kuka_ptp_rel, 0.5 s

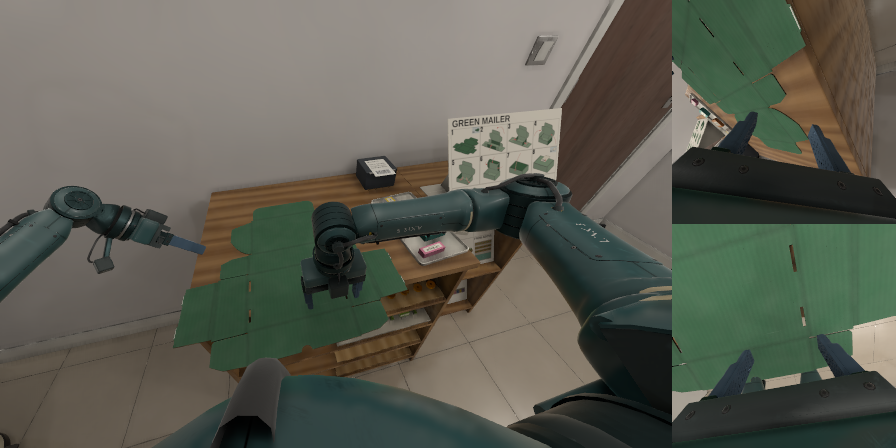R joints 76 33 -90 117 -107 88 -96, 370 -85 51, 5 0 -100, 0 -100 0, 89. L joints 58 42 -52 71 98 -76 154, 571 212 80, 11 -62 -78, 71 60 -38, 72. Torso joints 365. Base. Head -15 42. Camera 110 -22 500, 72 -19 -67, -26 -97 0

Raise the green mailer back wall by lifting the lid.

R: PTP_REL {A1 -1.54, A2 -4.73, A3 -0.62, A4 0.25, A5 0.35, A6 0.76, A7 4.98}
R: GRIP(110.0)
L: PTP_REL {A1 -1.71, A2 -5.07, A3 4.62, A4 -12.52, A5 10.51, A6 -2.14, A7 6.19}
L: GRIP(86.7)
